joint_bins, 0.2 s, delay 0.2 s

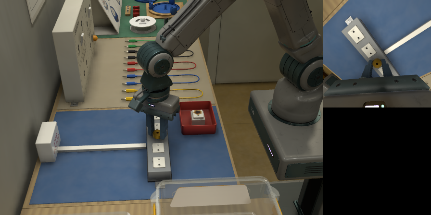R joints -16 24 5 105 -2 52 144, 512 167 55, -1 0 -100, 85 -53 -1, 26. Torso joints 436. Base. Camera 553 948 718, -5 -80 -60, -100 7 -1

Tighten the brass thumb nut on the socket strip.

127 128 127 128 128 129 137 0 128 128 128 128
